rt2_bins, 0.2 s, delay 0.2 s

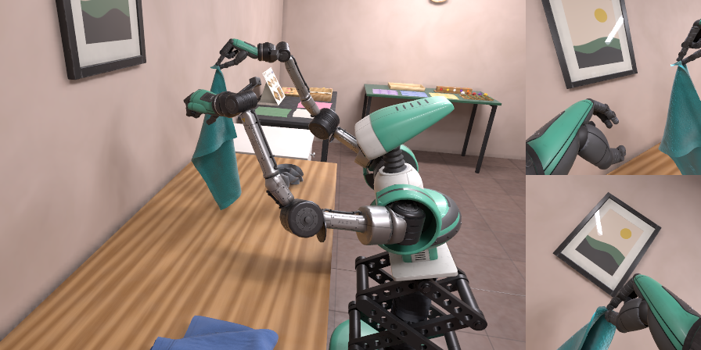R 721 -114 1371, 75 17 -64, 63 13 77, 0, tips 15 37 125, 17 51 126, 7 45 63, -10 43 56, -22 41 51. L 697 144 1252, 38 -58 -72, -84 10 -53, 39, tips 15 -19 124, 24 -73 125, 6 -74 125, -10 -41 66, -22 -40 59. Base. Camera 298 1209 1540, 18 -90 -39, -98 -21 3

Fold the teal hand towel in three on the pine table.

0 122 129 132 128 128 128 255 128 128 128 128 128 128 128 128 128 128 128 128 128 128 128 120 127 118 110 142 123 149 128 128 128 128 128 128 128 128 128 128 128 128 128 128 128 128 128 128
